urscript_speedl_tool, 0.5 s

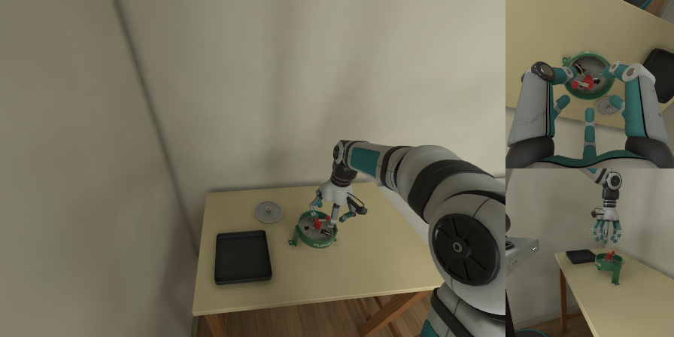R 267 562 462, -1 100 -1, -86 0 51, 73, tips 0 -45 147, 42 -14 147, 26 36 147, -26 36 147, -42 -13 147. Base. Camera 782, 0 62 79, 100 0 0

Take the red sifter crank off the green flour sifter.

speedl(in_tool([-0.024, -0.012, 0.007, 0.00, -0.01, 0.01]), a=5)
rq_move(135)
set_thumb([0.000, 0.000, 0.000])
set_index([0.000, 0.000, 0.000])
set_middle([0.000, 0.000, 0.000])
set_ring([0.000, 0.000, 0.000])
set_little([0.000, 0.000, 0.000])
set_base([0.000, 0.000, 0.000])
